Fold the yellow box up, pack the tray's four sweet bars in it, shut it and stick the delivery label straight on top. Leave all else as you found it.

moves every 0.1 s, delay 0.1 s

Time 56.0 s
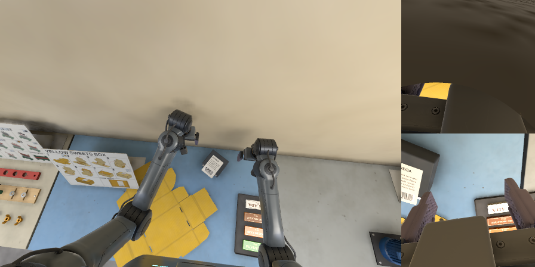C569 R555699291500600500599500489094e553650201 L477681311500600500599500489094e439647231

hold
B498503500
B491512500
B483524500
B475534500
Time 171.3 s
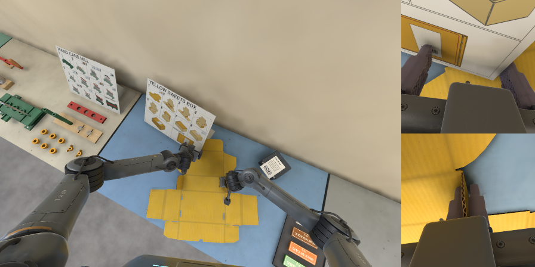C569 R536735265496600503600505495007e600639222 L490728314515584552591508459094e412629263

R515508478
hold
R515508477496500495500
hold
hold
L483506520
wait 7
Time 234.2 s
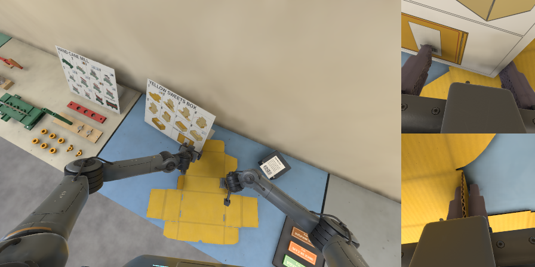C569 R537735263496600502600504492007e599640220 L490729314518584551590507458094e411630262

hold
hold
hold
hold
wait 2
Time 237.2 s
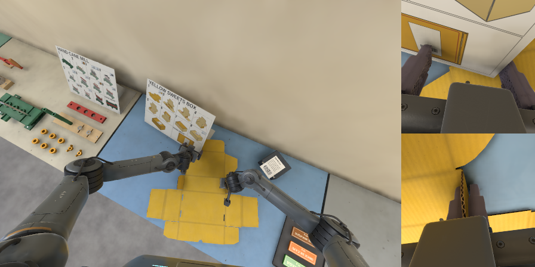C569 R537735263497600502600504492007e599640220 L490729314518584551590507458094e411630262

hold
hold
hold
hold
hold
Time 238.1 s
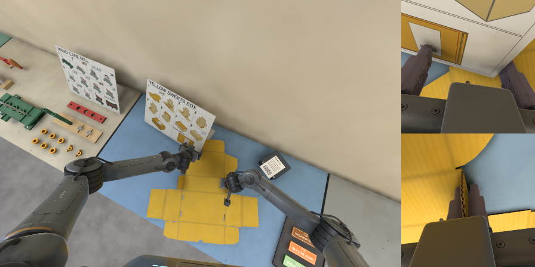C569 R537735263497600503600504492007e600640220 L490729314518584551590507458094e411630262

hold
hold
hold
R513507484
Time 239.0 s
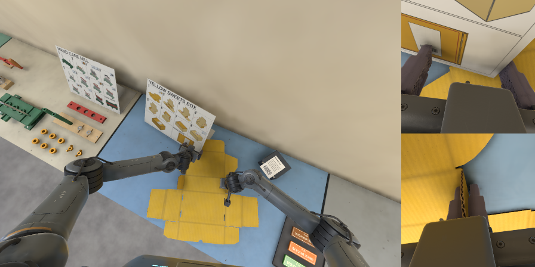C569 R537735263497600502600504492007e600640219 L490729314518584551590507457094e411630262

hold
hold
hold
hold
hold
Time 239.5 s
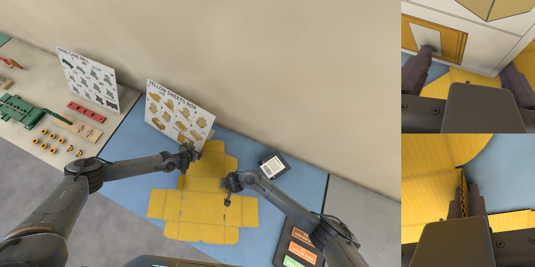C569 R537735263497600502600504492007e600640219 L490729314518584551590507458094e411630262

hold
hold
hold
hold
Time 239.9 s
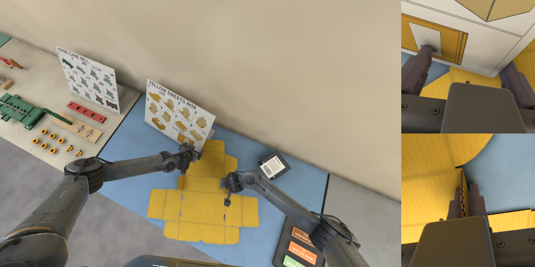C569 R537735263497600502600504492007e600640219 L490729314518584551590507458094e411630262

R513507483
hold
hold
hold
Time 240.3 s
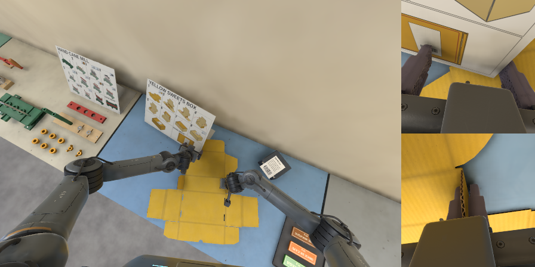C569 R537735263497600503600504492007e600640219 L490729314518584551590507457094e411630262

L481508518
hold
hold
hold
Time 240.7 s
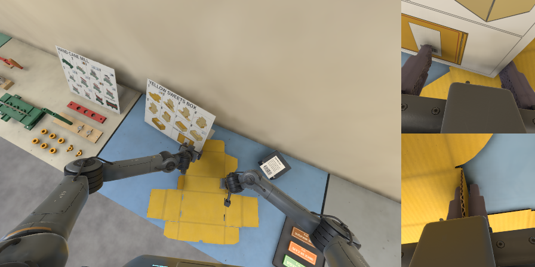C569 R537735263497600503600504492007e600640219 L490729314518584551590507457094e411630262

hold
hold
hold
hold
hold
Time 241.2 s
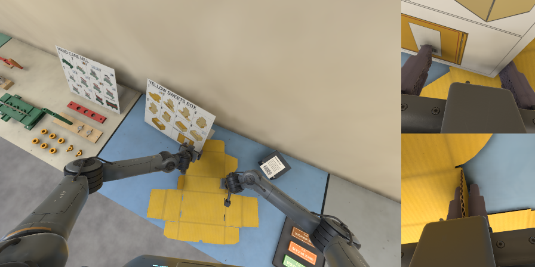C569 R537735263497600502600504492007e600640219 L490729314518584551590507457094e411630262

hold
hold
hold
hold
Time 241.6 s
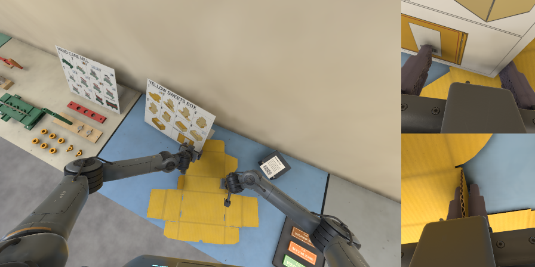C569 R537735263497600503600504492007e600640219 L490729314518584551590507457094e411630262

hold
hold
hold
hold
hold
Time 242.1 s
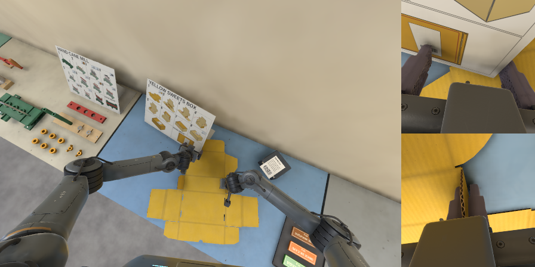C569 R537735263497600502600504492007e600640219 L490729314518584551590507457094e411630262

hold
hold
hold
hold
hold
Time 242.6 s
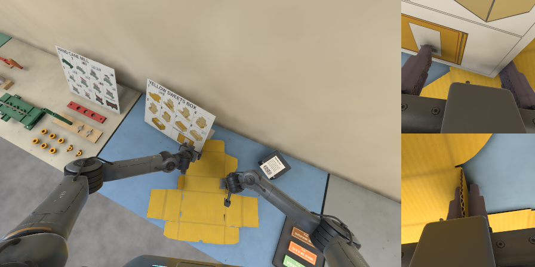C569 R537735263497600502600504492007e600640219 L490729314518584551590507457094e411630262

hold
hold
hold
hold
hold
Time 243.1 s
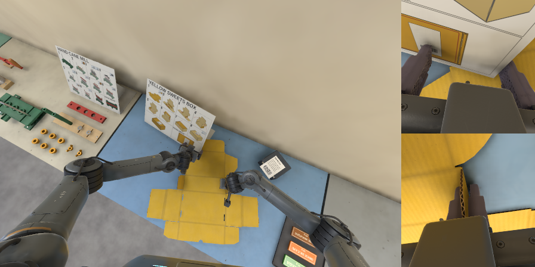C569 R537735263497600502600504492007e600640219 L490729314518584551590507457094e411630262

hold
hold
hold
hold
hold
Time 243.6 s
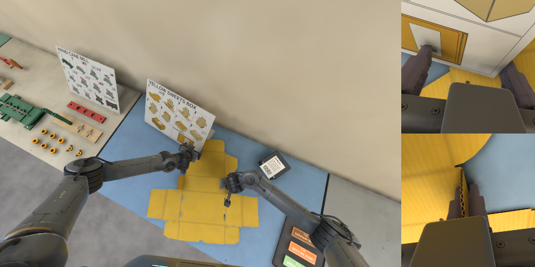C569 R537735263497600503600503492007e600640219 L490729314518584551590507457094e411630262

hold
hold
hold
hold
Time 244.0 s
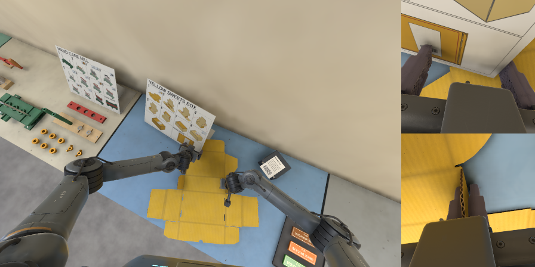C569 R537735262497600502600504492007e600640219 L490729314518584551590507457094e411630262

R512507485
hold
hold
hold
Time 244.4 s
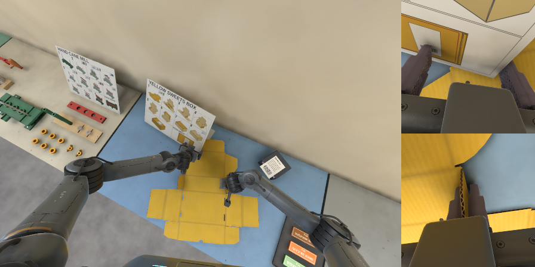C569 R537735262497600502600503492007e600640219 L490729314518584551590507458094e411630262

hold
hold
hold
hold
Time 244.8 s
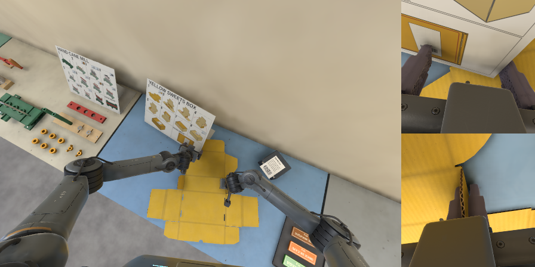C569 R537735262497600502600503492007e600640219 L490729314518584551590507458094e411630262

hold
hold
hold
R513507485
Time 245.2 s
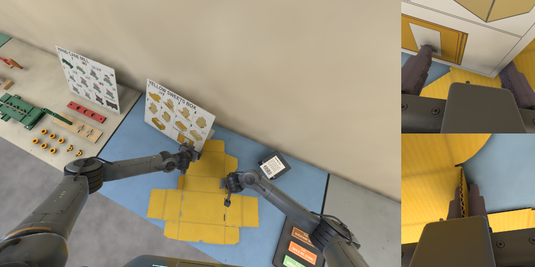C569 R537735262497600502600503492007e600640219 L490729314518584551590507458094e411630262

hold
hold
R513507485498500495500
hold
hold
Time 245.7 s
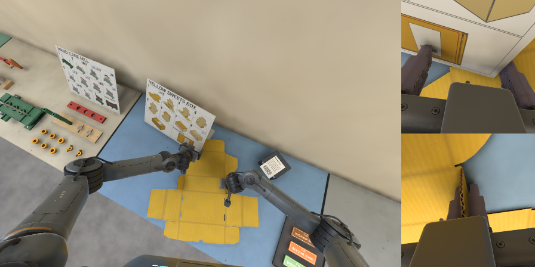C569 R537735262496600502600504492007e600640219 L490729314518584551590507458094e411630262

hold
R512507484
hold
hold
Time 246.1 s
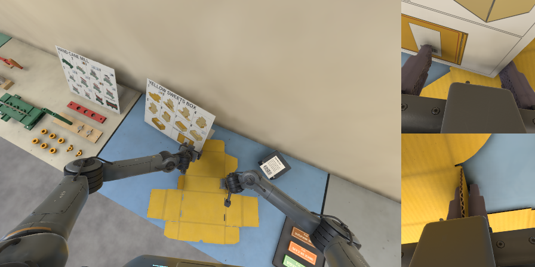C569 R537735262497600502600504492007e600640219 L490729314518584551590507457094e411630262

R513507484
hold
hold
hold
hold
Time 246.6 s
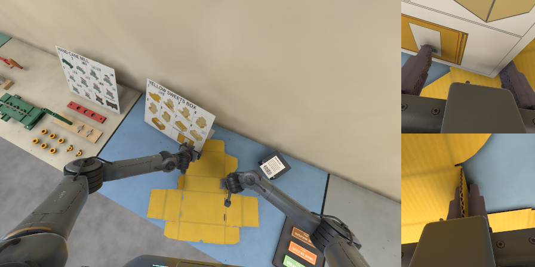C569 R537735262497600502600504492007e600640219 L490729314518584551590506457094e411630262

hold
hold
hold
hold
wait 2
